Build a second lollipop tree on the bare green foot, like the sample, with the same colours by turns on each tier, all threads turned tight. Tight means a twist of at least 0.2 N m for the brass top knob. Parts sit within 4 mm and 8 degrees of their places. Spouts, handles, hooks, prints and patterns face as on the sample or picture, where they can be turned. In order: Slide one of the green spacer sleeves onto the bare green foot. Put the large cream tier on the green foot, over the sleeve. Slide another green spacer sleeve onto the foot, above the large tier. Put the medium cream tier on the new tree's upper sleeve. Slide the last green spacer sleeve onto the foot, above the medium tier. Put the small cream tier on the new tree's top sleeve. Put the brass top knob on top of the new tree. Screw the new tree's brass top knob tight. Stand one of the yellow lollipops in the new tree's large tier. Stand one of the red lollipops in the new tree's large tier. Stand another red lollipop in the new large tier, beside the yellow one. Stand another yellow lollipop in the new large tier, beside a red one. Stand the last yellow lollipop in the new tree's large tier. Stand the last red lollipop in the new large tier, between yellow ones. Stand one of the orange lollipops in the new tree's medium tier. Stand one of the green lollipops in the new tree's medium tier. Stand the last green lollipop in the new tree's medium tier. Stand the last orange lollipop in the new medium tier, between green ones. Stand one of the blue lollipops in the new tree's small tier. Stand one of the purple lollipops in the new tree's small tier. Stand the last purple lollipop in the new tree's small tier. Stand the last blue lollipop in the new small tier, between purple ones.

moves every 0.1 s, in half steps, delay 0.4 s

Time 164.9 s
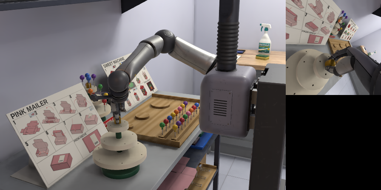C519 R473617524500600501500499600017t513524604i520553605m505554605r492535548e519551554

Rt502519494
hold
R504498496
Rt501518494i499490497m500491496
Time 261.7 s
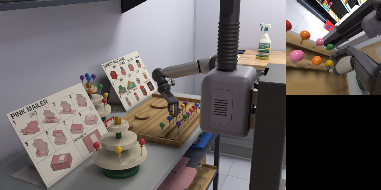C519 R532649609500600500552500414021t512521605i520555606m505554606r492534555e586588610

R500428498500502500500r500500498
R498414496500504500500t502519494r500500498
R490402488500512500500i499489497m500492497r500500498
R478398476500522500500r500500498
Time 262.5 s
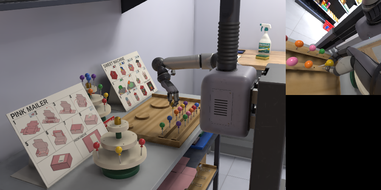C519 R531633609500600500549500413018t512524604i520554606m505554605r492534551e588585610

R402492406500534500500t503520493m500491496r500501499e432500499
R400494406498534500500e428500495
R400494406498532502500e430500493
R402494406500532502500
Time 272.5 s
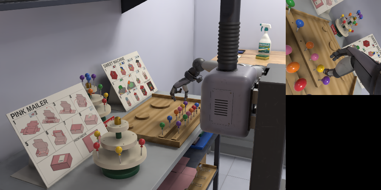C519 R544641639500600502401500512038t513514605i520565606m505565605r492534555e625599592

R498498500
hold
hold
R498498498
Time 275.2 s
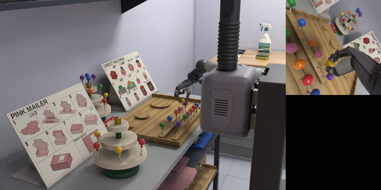C519 R547640638500600500401500515018t512522604i521553606m505553605r492534552e627600590

R488476398500440500500t503519495i497489496m499492497r500500498
R488488384500438500500t504521493i497488495m500491496r500501498
R484494376500438500500
R480496374500440500500r500501499
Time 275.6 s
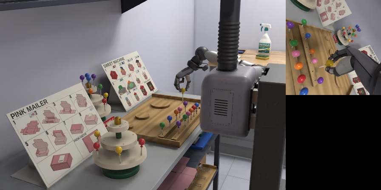C519 R546625633500600500401500490018t511522604i521552606m505553605r492534550e625598592

R470496375500442498500r500501499
R462496379498444498500
R454494389498444500500
R450496401498442500500
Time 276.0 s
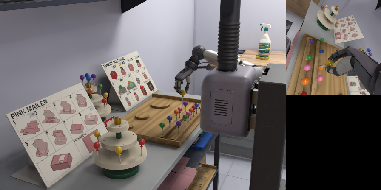C519 R544623613500600501412500453017t512522604i521553606m506552605r492535548e625599592

R442494407500440500500
R434494409500438500500
R424494407498438500500
R418494405498438500500
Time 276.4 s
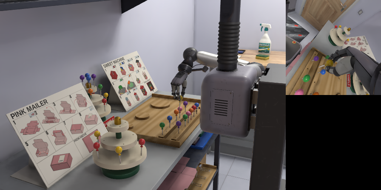C519 R537622592500600500434500425017t512522604i521553606m506552605r492536547e621596596

R414496406500440500500
R414494406500440500500
R414494406500438500500
R414494404500438502500
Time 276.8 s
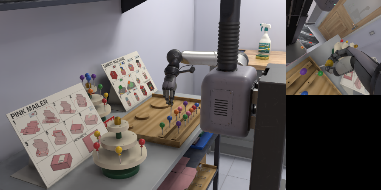C519 R525621575500600500468500405017t512522604i521553606m506552605r492536547e605585606

R414494404498438502500
R416494404498440502500
R426496413500444500500
R441498427500450500500
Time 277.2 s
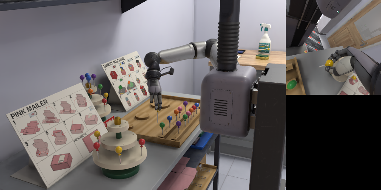C519 R512620561501600501501501400017t512522604i521553606m506552605r492536547e577571609

R461510449500466502500
R477522468
R492520486
R498510496
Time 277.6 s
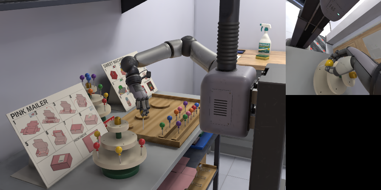C519 R495619543501600500542500409017t513522604i521553606m506552605r492536547e548565600

Rt502520494
hold
hold
hold
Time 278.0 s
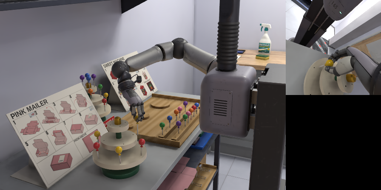C519 R491622538500600500552500415017t513522604i521553606m506552605r492536547e538566594

hold
R502498498
hold
hold
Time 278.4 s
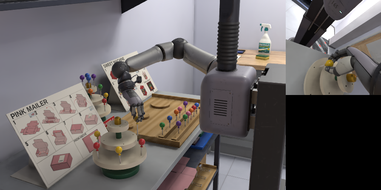C519 R491623538500600500552500414018t512522605i521552605m506552605r492536547e538566594

R506514496504500504500
R508530494508500506500
R510538494508500506500
R506538496e498516504
R504530498
R502520498
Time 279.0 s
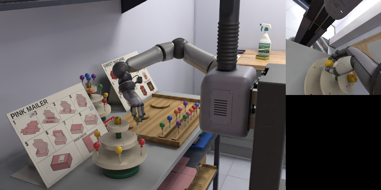C519 R491624538498600501552502414018t512522605i520552605m506552605r492536547e538566594

hold
hold
hold
R500502498
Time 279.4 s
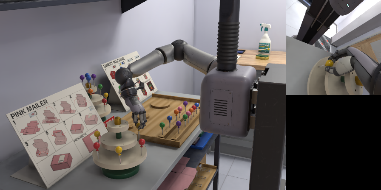C519 R492630537497600504552505414018t512522605i520552605m506552605r492536547e538568595

R500504498
R500508498
R500508496
R500506496
hold
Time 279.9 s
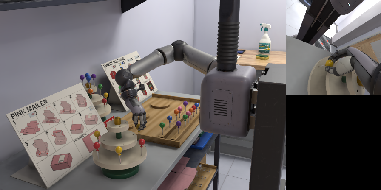C519 R492631537496600504552505414018t512522605i520552605m506552605r492536547e538569595

hold
R502500498
hold
hold
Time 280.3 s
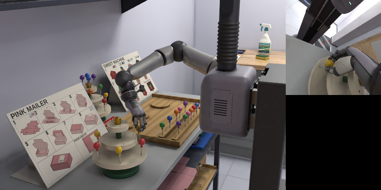C519 R492633537496600504552505414018t512522605i520552605m506552605r492536547e537569594

hold
R500506498
R500514498
R500516498
R500510498
R500504498t504521493i498489496
hold
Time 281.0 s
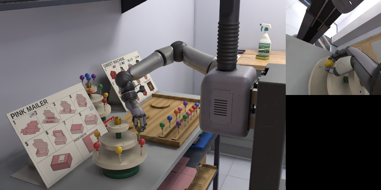C519 R492634537496600504552505414018t512522605i520552605m506552605r492536547e537570595

hold
Rt501511497i499494498m499496498
R500498498t499500500i500499500m500499500
R500496498t499498500i500501500m500502500
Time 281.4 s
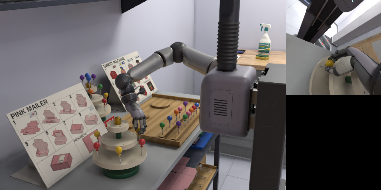C519 R492635537496600504552505414017t512522604i521552605m506552605r492536547e537571594

R500492498t500498500i500503500m501503500
R500472498500502500500t500497500i500504500m500504500
R502450500500506500500t500493500i499509500m500508500r500499502
R516434518500522500500t500494500i499509500m500509501r500499504
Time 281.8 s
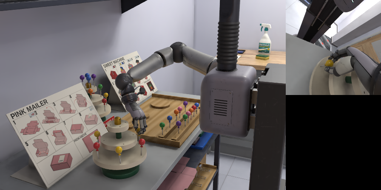C519 R492635537496600504552505414020t512520605i521553606m505553605r492536547e537571594

R533430541500538500500t500497500r500498505
R553438569498550500500r500499505
R568448589498556500500m499501500r500499504e643498561
R574458599498558500500r500500503e657516555
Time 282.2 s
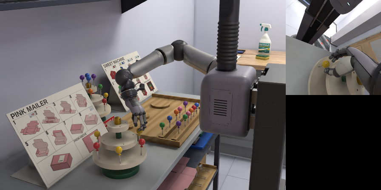C519 R492630538497600504549505413031t512516605i521560606m506559605r492535548e538568595

R576464601498556500500
R576474601498554500500
R578484603498552500500
R576496601498554500500
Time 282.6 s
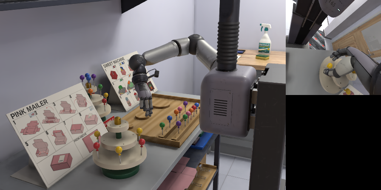C519 R502619551497600504520505402038t512514605i520564606m505564606r492534554e556564603

R574506599498558498500
R572518597500562498500
R572530599500562498500
R572536601500560500500
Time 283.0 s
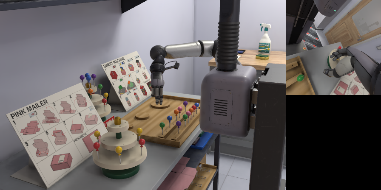C519 R516615570498600503486503401038t512514605i520564606m505564606r492534555e585571609

R574540603498560500500
R574542603498558500500e573564441
R574542603498558498500
R574542603500558498500
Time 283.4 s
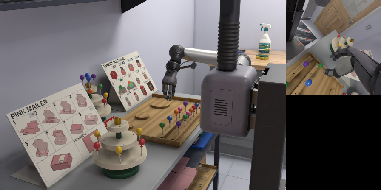C519 R529618588499600503450502413038t512514605i520564606m505564606r492534555e608587605

R574542603500558498500
R574542603500558500500
R572540599500556500500
R559540581500546500500
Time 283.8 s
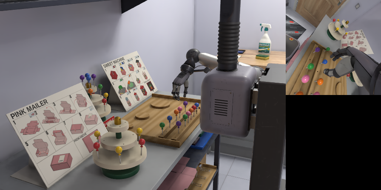C519 R543626607499600501422500438038t512514605i520564606m505564606r492534555e622600594

R543542559500536498500
R523546534500520498500
R510546516e502512492
R502532504502502500500
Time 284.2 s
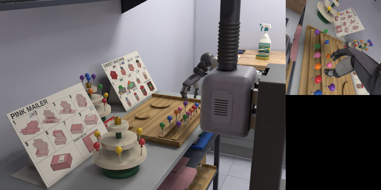C519 R556634625499600500405499469038t512514605i520564606m505564606r492534555e629605586

hold
hold
hold
hold
